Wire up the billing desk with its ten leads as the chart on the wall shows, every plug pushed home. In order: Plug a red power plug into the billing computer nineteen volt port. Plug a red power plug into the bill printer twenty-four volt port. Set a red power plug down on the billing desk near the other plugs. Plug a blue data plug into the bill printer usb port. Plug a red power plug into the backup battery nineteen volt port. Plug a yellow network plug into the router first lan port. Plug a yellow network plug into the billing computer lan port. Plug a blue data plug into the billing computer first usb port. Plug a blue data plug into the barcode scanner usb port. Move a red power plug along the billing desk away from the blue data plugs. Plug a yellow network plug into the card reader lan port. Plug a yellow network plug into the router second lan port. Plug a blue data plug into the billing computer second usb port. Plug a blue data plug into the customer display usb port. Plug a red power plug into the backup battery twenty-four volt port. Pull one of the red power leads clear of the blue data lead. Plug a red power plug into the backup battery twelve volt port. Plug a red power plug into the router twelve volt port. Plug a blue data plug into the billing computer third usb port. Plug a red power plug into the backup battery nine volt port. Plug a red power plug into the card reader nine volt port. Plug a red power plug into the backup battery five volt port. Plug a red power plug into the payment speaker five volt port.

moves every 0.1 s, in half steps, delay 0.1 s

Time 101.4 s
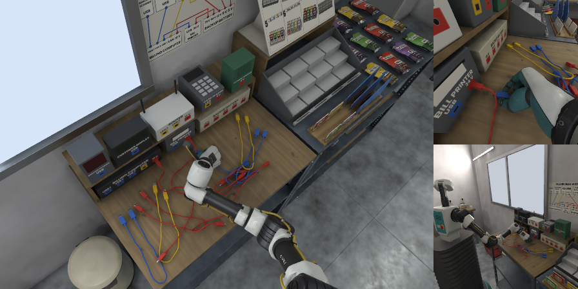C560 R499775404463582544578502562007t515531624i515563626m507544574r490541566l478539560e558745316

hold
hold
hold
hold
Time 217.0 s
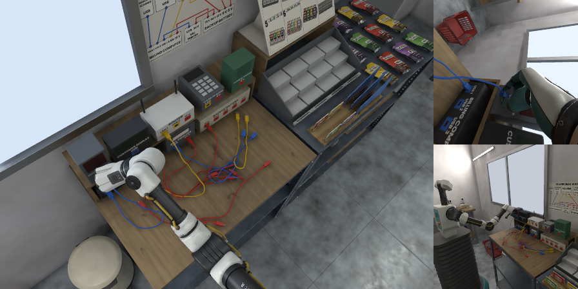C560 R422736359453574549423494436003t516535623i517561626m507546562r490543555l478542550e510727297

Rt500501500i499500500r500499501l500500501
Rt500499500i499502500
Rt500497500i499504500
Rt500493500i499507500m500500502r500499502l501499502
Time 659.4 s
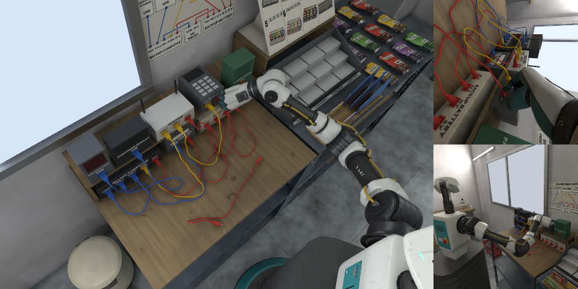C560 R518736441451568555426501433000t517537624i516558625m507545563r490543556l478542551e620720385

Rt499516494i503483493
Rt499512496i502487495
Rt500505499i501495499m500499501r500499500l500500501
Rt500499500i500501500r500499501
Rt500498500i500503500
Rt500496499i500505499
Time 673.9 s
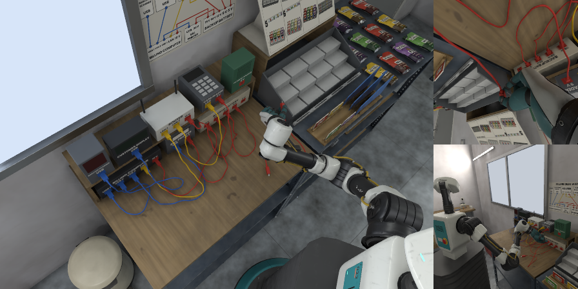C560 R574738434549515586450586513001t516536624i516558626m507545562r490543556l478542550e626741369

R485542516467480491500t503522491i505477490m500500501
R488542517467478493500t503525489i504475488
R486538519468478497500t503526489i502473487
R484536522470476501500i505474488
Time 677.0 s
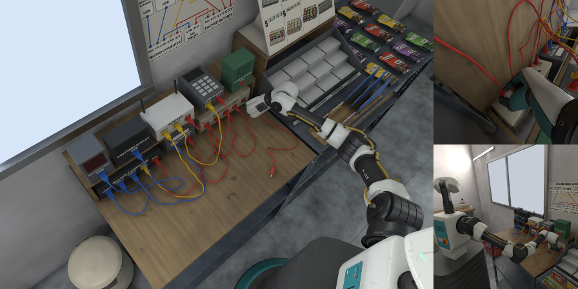C560 R550770461476565572430539441001t516536624i516558626m507545562r490543555l478542550e630722382

R497496506500490500500
R493496507500492500500
R492498505500496500500
R492496505
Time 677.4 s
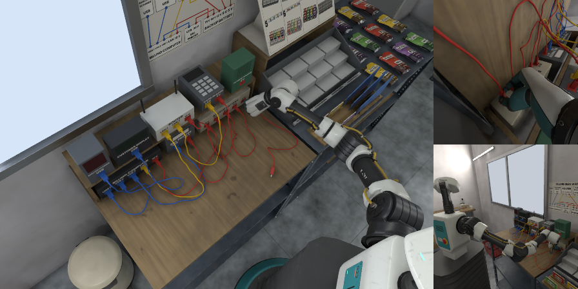C560 R549770463472565571433539437001t516536624i516558626m507545562r490543555l478542550e626723383

R496496504
R496494502
hold
Rt501513496i502486495m500500501
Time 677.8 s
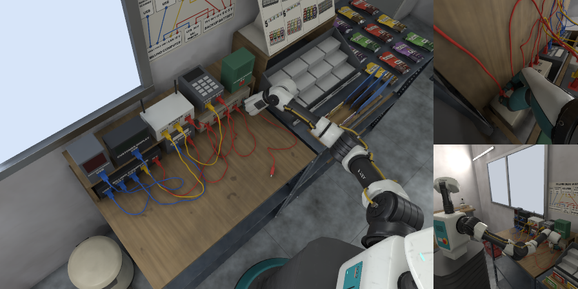C560 R548770464472565570433539437001t517536624i516558626m507545562r490543555l478542550e623723382

Rt501516494i502483493
Rt501519493i503481492
Rt502521491i504479491
Rt502524490i504477490
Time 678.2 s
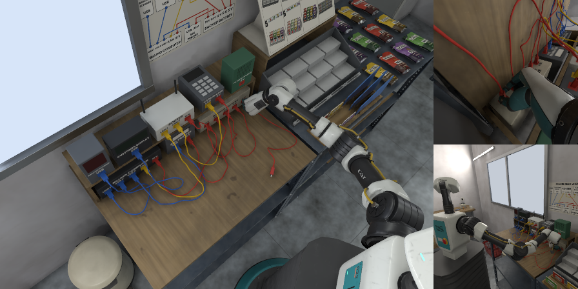C560 R548770464472565570433539437001t516536624i516558626m507545563r490543555l478542550e623723382

Rt502522491i503478490
Rt501513496i500486495m500500499
R500496498t501515495i500484494
R498496502500496500500i500483493
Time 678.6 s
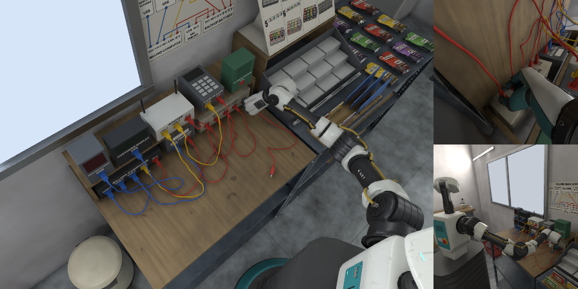C560 R548770464472565570433539437001t516536624i517558626m507545562r490543555l478542550e623723382

R495496507t502520492i503480491
R495496509t502523490i504476489m500500501
R493494509t502527488i504474487
R493496509t502530486i503470485
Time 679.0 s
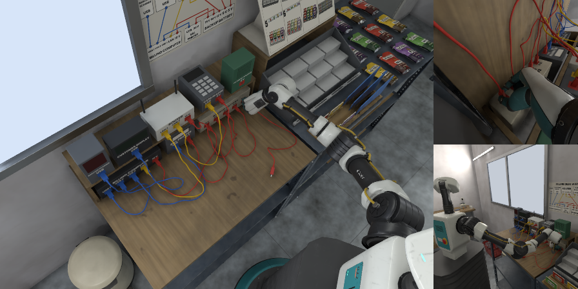C560 R548770465471566570434539436000t518536624i518558626m507545563r490543555l478542550e620723383

R493494509t502532484i505467482
R497496508t503533483i506466481
hold
R498494504
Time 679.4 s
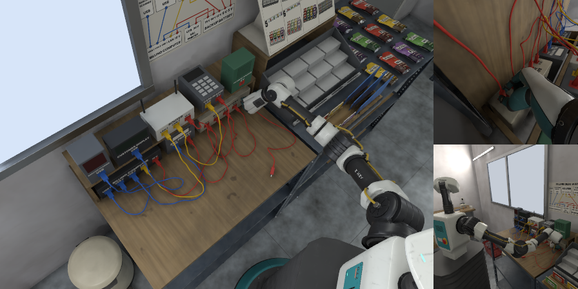C560 R547770466471566569434539435000t518537624i516558626m507545563r490543555l478542550e618723383

R498494502
R500494498
R502494496
R503494494
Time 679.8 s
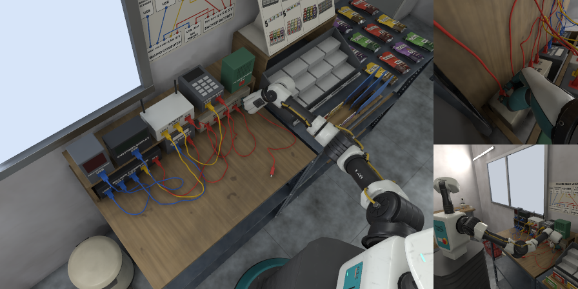C560 R547770466471565570434539436000t517537624i516558626m507545563r490543555l478542550e619723383

R505494491
R505494491500498500500t502530485i506468483
Rt503531484i507467482
R503494494500500500500t503533483i507466481
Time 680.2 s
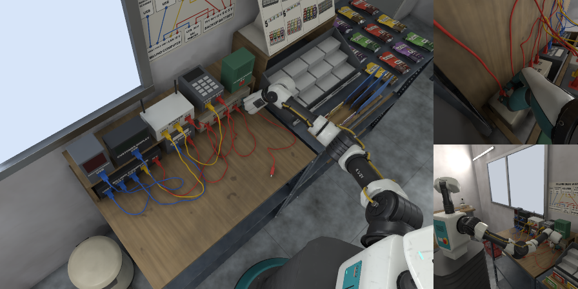C560 R547770466470565570434539435000t516537624i516558626m507545563r490543555l478542550e620723383

hold
hold
R502494496
hold
hold
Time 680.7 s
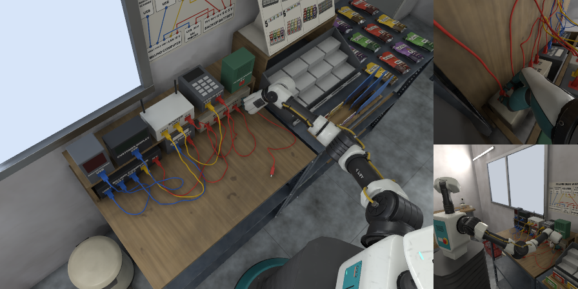C560 R547770466470565570434539436000t516537624i516558626m507545563r490543555l478542550e620723383

hold
R502496496
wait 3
Rt503531485i507467482
Rt501516494i503483493
Rt500499500i500501500
Rt500498500i500502500
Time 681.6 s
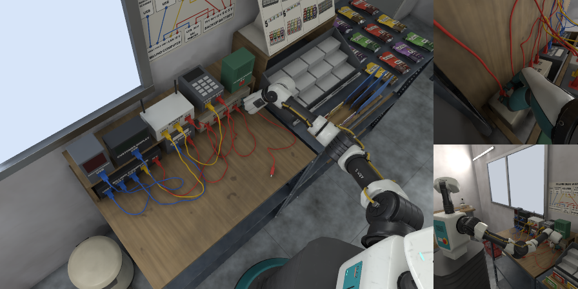C560 R547770466471565570434539436000t516536624i516558626m507545563r490543555l478542550e619723383

Rt500496500i499504500
Rt500492500i499508500m500499503r500498502l500499502
Rt499491500m500498504r500499503l501498505
Rt499495500i500504499m499499507r500498507l500499504
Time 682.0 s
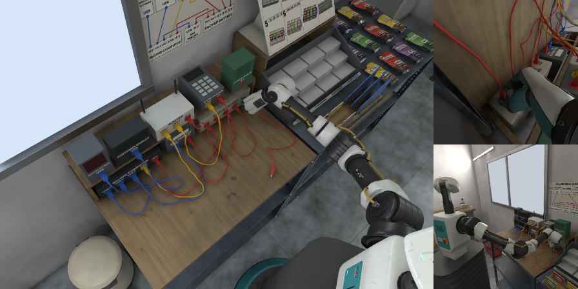C560 R547770466470565570434539436010t516530624i515565626m507544564r490542556l478541551e619723383

Rr500498506l501499506
R507484493500498498500i500499500r500499502
R515466488499494494500m500500502r500500502l501499504
R522444480499488488500m500500502r500500502l500500502
